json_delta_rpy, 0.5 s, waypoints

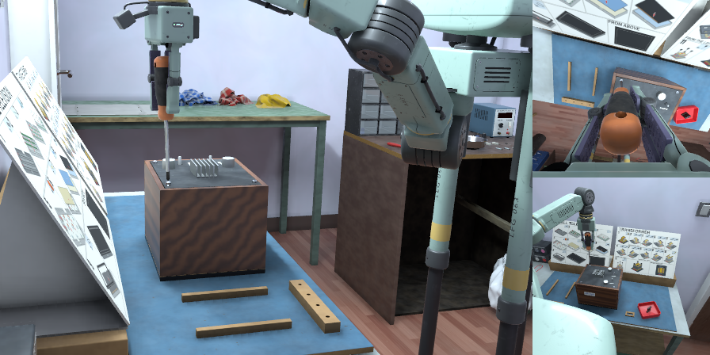R 755 77 311, 0 0 -100, 25 -97 0, 29. Base. Camera 868 1120 441, -25 -94 -24, -97 25 4

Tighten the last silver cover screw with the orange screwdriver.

{"arm": {"position": {"x": -0.4, "y": -1.6, "z": 0.0}, "rotation": {"roll": -0.1, "pitch": 0.0, "yaw": 59.1}, "grip": 0.00}, "base": {"forward": -0.1, "left": 0.1, "turn_left": 0.0}}
